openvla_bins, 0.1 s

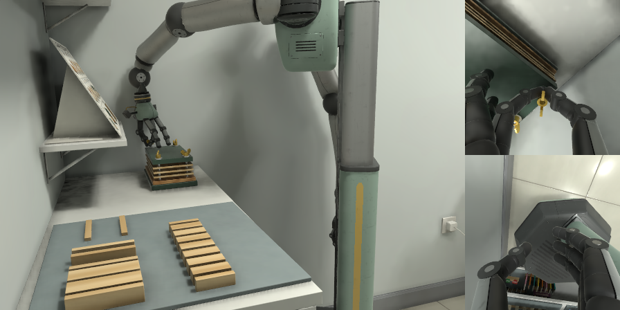R 443 379 1648, 2 98 21, 56 16 -81, 31, tips 0 -25 145, 23 23 146, 0 24 147, -23 23 146. L -306 -47 1490, 10 97 21, -79 -5 61, 0, tips 0 10 144, 23 -78 145, 0 -6 145, -23 -78 145. Base. Camera 1236, -3 -98 -21

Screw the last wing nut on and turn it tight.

128 128 128 128 128 128 62 128 128 128 128 128 128 128 128 128 128 128 128 128 125 128 128 128 128 0 128 128 128 128 128 128 128 128 128 128 128 128 128 128 128
